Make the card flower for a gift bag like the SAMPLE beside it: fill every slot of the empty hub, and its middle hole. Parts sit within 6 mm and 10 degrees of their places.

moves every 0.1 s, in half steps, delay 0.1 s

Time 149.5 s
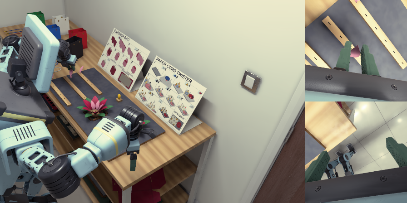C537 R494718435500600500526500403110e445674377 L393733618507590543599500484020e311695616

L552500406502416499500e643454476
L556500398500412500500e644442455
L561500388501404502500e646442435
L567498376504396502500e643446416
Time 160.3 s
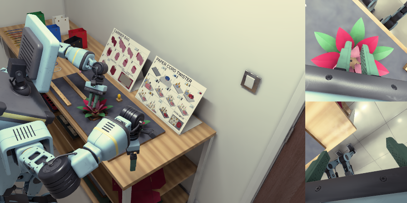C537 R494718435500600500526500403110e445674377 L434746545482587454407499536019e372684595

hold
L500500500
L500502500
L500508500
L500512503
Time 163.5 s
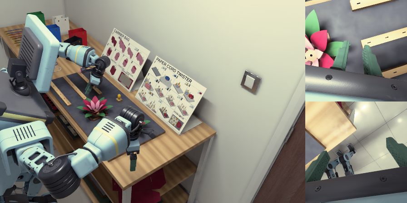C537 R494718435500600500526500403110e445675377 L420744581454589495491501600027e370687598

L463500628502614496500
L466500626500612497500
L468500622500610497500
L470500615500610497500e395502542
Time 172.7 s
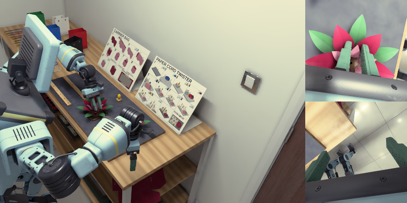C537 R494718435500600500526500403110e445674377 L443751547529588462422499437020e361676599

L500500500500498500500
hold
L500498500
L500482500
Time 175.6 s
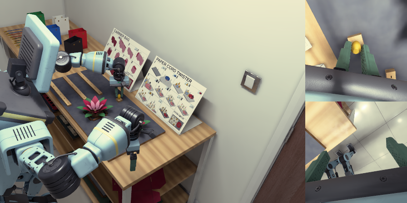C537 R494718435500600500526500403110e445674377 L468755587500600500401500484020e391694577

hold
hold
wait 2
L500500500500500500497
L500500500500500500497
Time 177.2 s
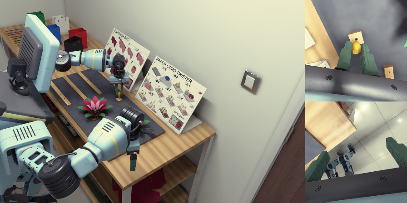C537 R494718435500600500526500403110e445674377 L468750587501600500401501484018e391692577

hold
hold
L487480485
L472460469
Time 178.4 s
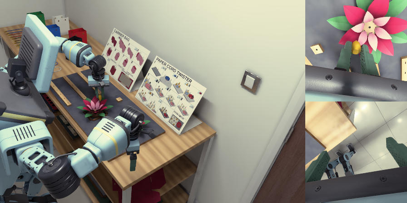C537 R494718435500600500526500403110e445674377 L442740559502600502401502484018e371672589

L477542475
L492522491
L497510497
hold
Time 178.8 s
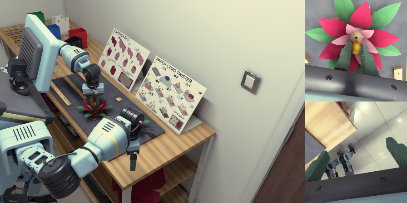C537 R494718435500600500526500403110e445674377 L437747553502600502401503484018e371676592

hold
L501510502
L503518503
L501522502
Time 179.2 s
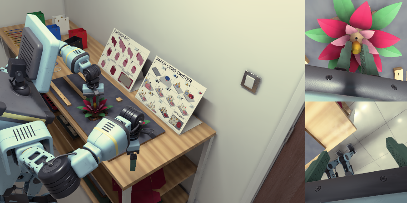C537 R494718435500600500526500403110e445674377 L437749554502600502401502484018e371676592

L500520500
L500516500
L502510499
L502506499
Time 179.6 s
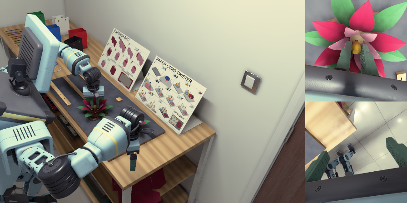C537 R494718435500600500526500403110e445674377 L438753554502600501401502484018e372678592

L502504499
L500508500
L500512500
hold
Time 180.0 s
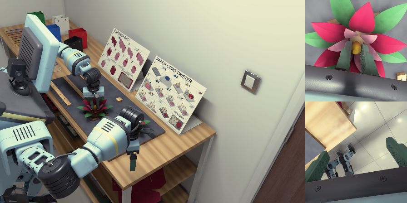C537 R494718435500600500526500403110e445674377 L438754554502600502401502484019e372679592

hold
hold
hold
L500502500
hold
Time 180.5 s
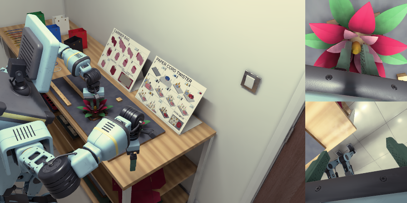C537 R494718435500600500526500403110e445674377 L438754554502600501401502484018e372679592

L500502500
L500502500500500500505
hold
hold
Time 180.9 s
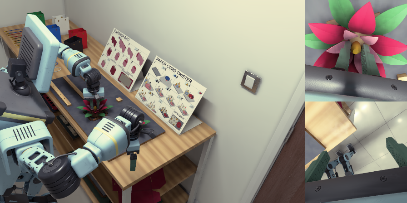C537 R494718435500600500526500403110e445674377 L438755554502600501401502484023e373679592

hold
hold
hold
L500498500
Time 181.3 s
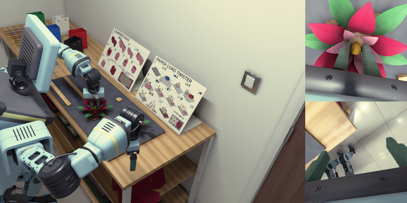C537 R494718435500600500526500403110e445674377 L438755554502600501401502484023e373679592

L500482500
L498462501
L486438501
L466422499500500500537e462472513
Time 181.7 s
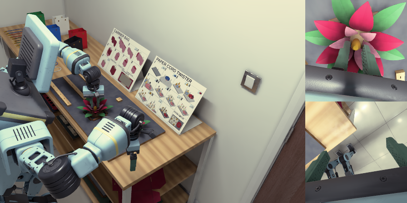C537 R494718435500600500526500403110e445674377 L437749554502600501401502484023e372678592

L432414499e443486534
L403414502e426504552
L387420504e424512552
L389432503e425504541
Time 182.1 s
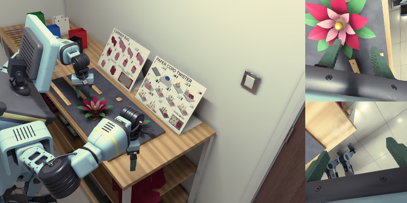C537 R494718435500600500526500403110e445675377 L421731554503600501401503484060e360675599

L416456501e442496524
L446480500
L474496500
hold
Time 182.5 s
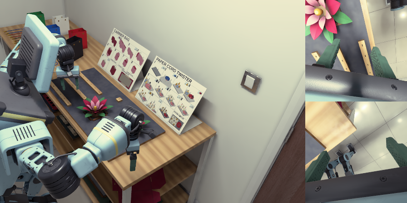C537 R494718435500600500526500403110e445674377 L406723554503600502401503484060e347675605

hold
hold
hold
hold
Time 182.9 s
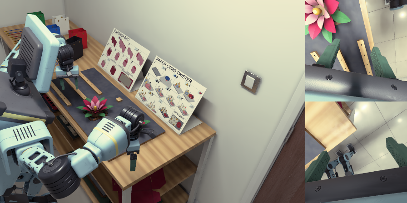C537 R494718435500600500526500403110e445674377 L405723554502600501401502484060e347675605

hold
hold
hold
hold
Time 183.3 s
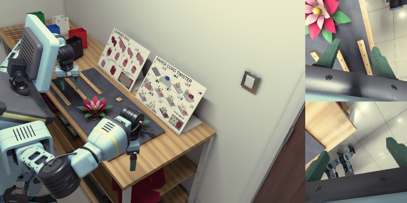C537 R494718435500600500526500403110e445674377 L405723554502600501401502484060e347675605

done
